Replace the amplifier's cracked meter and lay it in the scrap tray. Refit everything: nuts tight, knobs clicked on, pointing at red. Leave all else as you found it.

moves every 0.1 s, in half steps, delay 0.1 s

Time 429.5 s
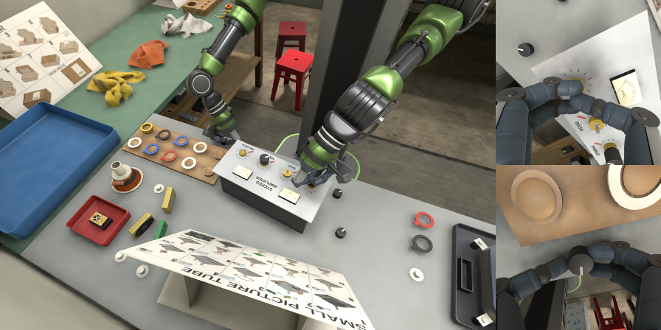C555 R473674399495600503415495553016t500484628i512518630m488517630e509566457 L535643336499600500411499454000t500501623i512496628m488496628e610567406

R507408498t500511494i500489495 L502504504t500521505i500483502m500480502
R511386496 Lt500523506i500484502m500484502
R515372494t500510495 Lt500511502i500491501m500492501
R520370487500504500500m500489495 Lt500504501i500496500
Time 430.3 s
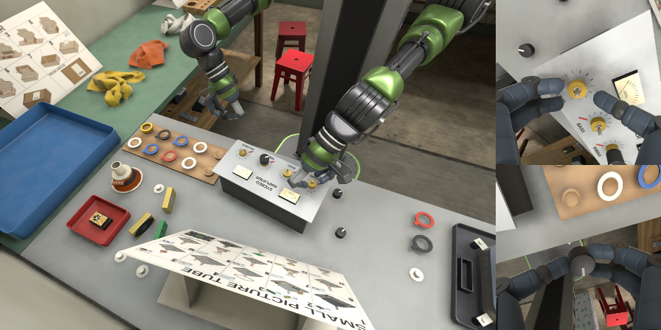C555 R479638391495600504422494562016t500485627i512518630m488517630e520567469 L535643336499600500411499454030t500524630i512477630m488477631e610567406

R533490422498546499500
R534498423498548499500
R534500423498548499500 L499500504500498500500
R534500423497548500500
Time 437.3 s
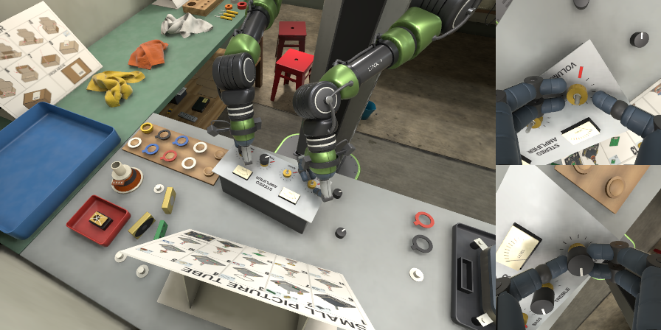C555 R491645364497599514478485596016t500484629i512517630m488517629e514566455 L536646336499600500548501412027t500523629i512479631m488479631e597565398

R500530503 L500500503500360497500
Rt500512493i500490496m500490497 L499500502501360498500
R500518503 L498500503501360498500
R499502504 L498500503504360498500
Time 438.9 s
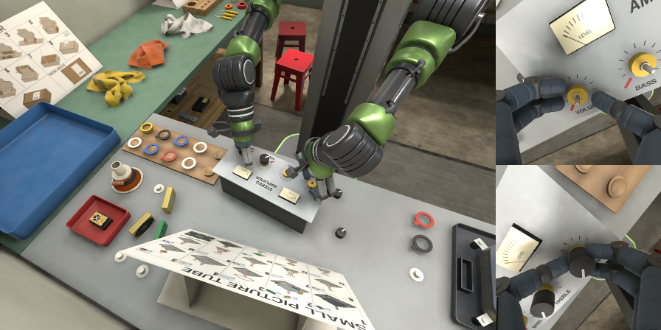C555 R491645364497599514478485596015t500484628i512517631m488516631e514566455 L535646336501600500441500581026t500522629i512479631m488478631e596564388

L500500503499360502500
L500500503497360500500
L500500503497364500500
L499500502496370502500
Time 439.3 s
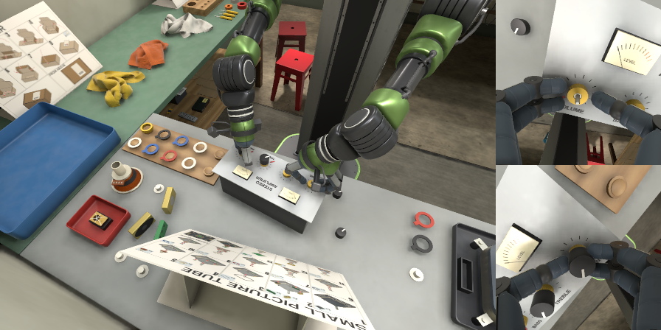C555 R491645364497599514478485596015t500484628i512517631m488516631e514566455 L535646336502600502401501513026t500522629i512479631m488478631e605566399

L499500502496384502500
L496500502496420502500
hold
hold
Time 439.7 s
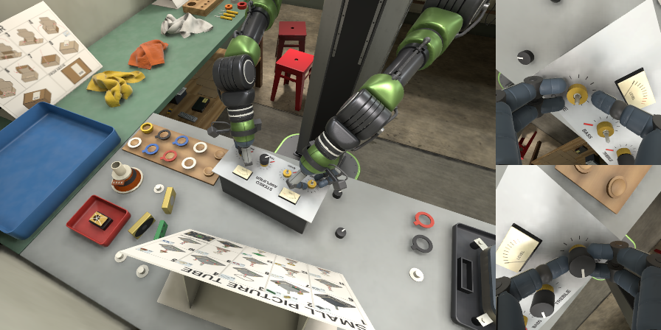C555 R491645364497599514478485596015t500484628i512517631m488516631e514566455 L535646336500600501408500461026t500522629i512479631m488478631e608567404

hold
hold
R500492503500502500500t500509495i500493496m500494496 L502500504498502499500t500496500i500505500m500506499
Rt500503499i500498499m500498499 L502500504498504499500
Rt500499500i500501500m500501500 L500500503498506499500t500496501i500505500m500505500
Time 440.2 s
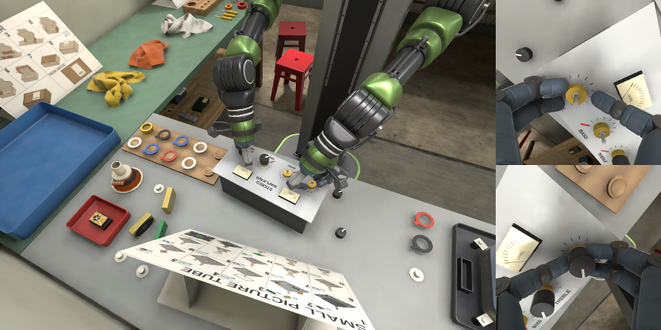C555 R491645364497599514478485596016t500484629i512518631m488516631e514566455 L535646336500600501408500460022t500520629i512481631m488481631e609567405

R499490504t500498500i500502500m500502500 L499500504500506500500t500496500i500505500m500505500
R499478504500498500500t500497499i500503499m500503499 L498500503500506500500t500495500i500505500m500505500
R497460508500500500500t500496499i500504499m500505499 L499500504500510500500t500499500i500501500m500505500
R489438522497506500500t500486500i500512499m500513500 L499502504500528500500t500499499i500501499m500501499
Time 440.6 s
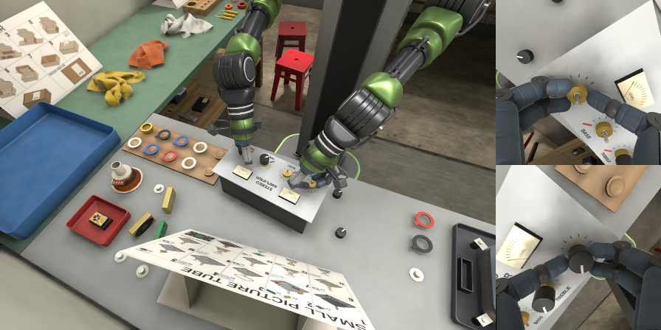C555 R491642364497599514478485596022t500480629i512521631m488519631e514566456 L535646336500600500407500463014t500517630i512485631m488486631e608566404

R476424542493516500500t500481509i500517508m500518508 L499502504500552500500t500496497i500503498m500502498
R461424569488526499500 L498502503500586500500t500494497i500504498m500503498
R450432587486534499500 L498500503500614500500
R446444597484538498500 L498500503502632501500t500496498
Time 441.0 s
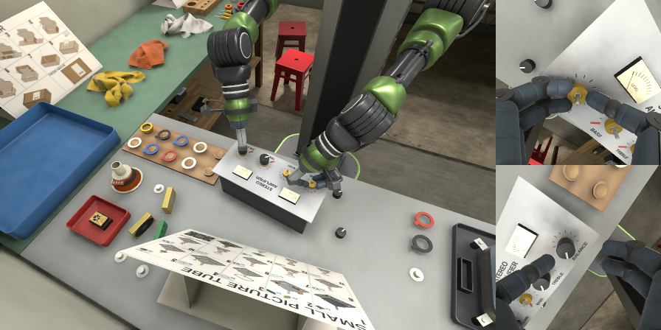C555 R487630370498600510488490599058t500462637i512537638m488536638e518567467 L535646336501600500400501496013t500516629i512486630m488487630e605566401

R445452594486538499500 L499500504502640501500t500495498i500505498
R454462578488532499500 L500500503502642501500m500504498
R466472559493524500500 L500500503502642501500t500494497i500506497
R480484537 L500500503502642501500
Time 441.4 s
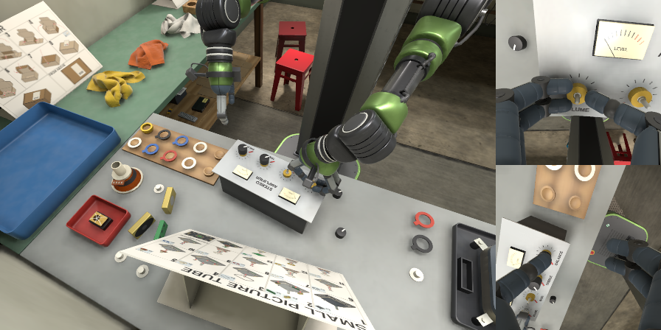C555 R479621384500600501508499600060t500461638i512538639m488537639e525566478 L535646336500600499428501570012t500515629i512486631m488487630e597564390

R490494520497506500500 L500500503503642500500
L500500503501642498500
R498502503 L500500503501642498500
L500500503500642497500
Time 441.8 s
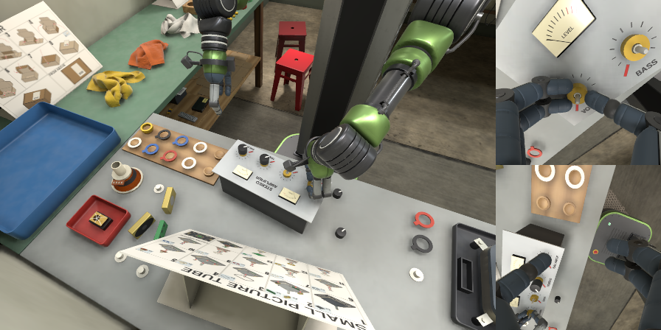C555 R477620387500600499512501599060t500461638i512538639m488537639e527565480 L535646336499600500503500600012t500515629i512486631m488487630e587560381

L500500503500644497500
L500500503500644497500
L500500503498644499500
L500500503498642499500
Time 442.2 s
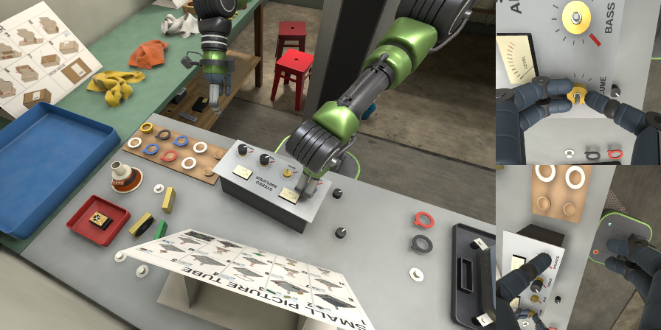C555 R477620387500600500512500599060t500461638i512538639m488537639e527565480 L536646336499600500576500565012t500515628i512486631m488486630e581558381

L499500502498642499500
L499500502498644499500
L499500502498644499500
L499500502497644500500
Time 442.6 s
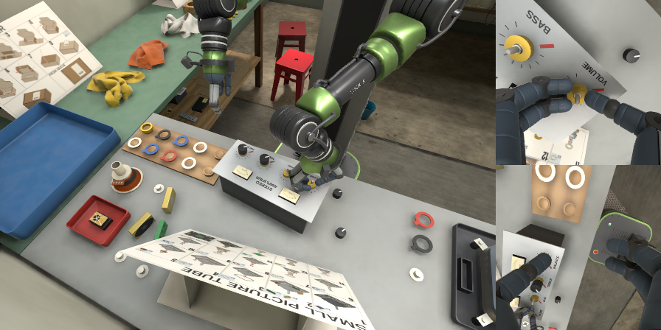C555 R477620387500600500512500599060t500461638i512538639m488537639e527565480 L536646336499600502599501488012t500515628i512486631m488486630e585561388

L499500502497644500500
L499500502496644502500
L499500502496644502500
L499500502496644502500
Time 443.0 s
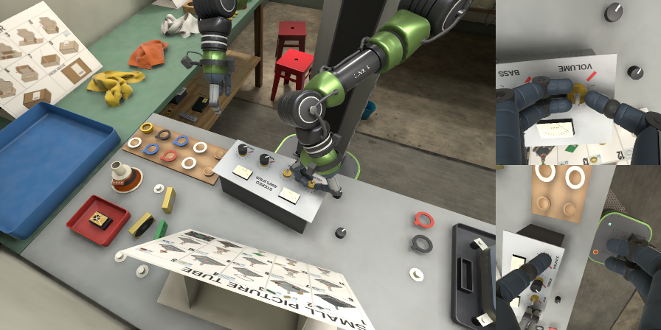C555 R477620387500600500512500599060t500461638i512538639m488537639e527565480 L535646336500600502558502419012t500515628i512486631m488486630e596565397

L499500502496642502500
L498500503496634502500
L499500504496626502500
L499500502495600504500t500495498m500505497
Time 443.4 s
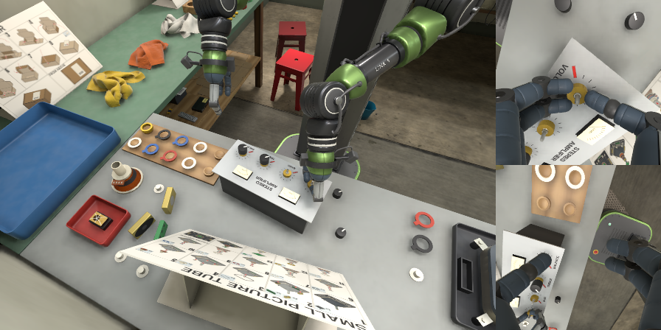C555 R477620387500600500512500599060t500461638i512538639m488537639e527565479 L535647336501600502482503402012t500515628i512486631m488487630e606566403

L499500502496560505500
hold
hold
hold
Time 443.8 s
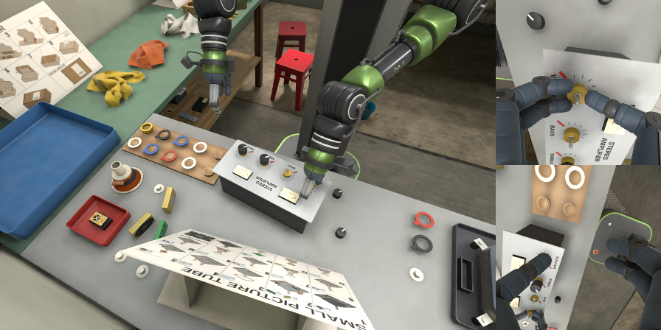C555 R477620387500600500512500599060t500461638i512538639m488537639e527565479 L535647336501600501449501414012t500515629i512486631m488487630e608567405

hold
Lt500498499i500503499m500502499
L499500502497492500500t500501500i500501500m500501500
L500500503498460499500t500502500i500498500m500498500
L500500503500424500500t500503500i500497500m500497500
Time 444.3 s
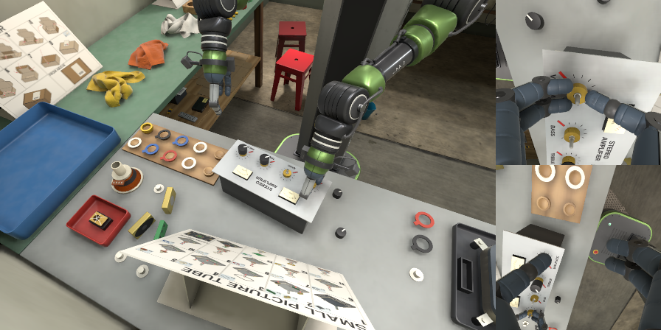C555 R477620387500600500512500599060t500461638i512538639m488537639e526565479 L535646336500600500451500413013t500517629i512486631m488486631e608567405

L499502502500392500500t500503500i500495500m500496500
L499500502497376500500t500504500i500494500m500494500
L497500500497368498500t500504500
L499498502497364498500t500502500
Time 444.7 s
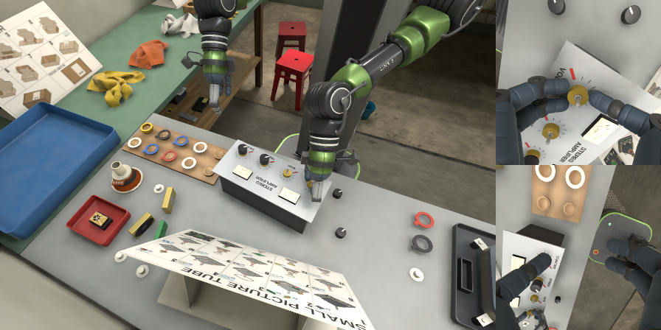C555 R477620387500600500512500599060t500461638i512538639m488537639e527565479 L536647336500600501509501400023t500521629i512481631m488481631e601566400

L499500502498362499500
L498500503498362499500
L498500503501362498500
L499498504501362498500
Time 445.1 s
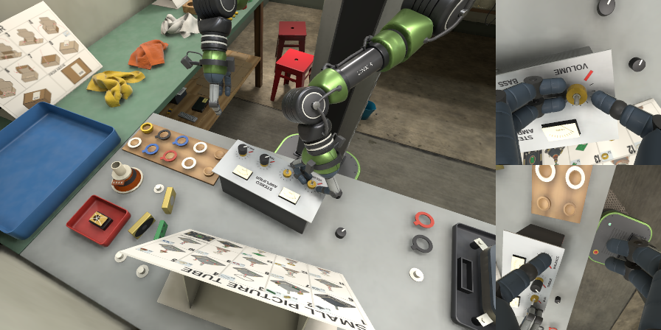C555 R477620387500600500512500599060t500461638i512538639m488537639e527565479 L536647336499600500578500438026t500522629i512479631m488479631e589563393

L499498504501362498500
L499498504501362498500
L499500504503362500500
L499500504503362500500
